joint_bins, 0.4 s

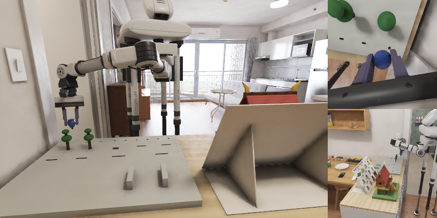R joints 25 103 99 103 -94 -81 -137, 390 -497 121, 11 -4 -99, 17 -98 6, 32. Torso joints 681. Base. Camera 1195 -348 344, -91 34 -23, 35 94 -1

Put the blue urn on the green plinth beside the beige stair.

85 137 118 166 124 129 132 64 128 128 128 128
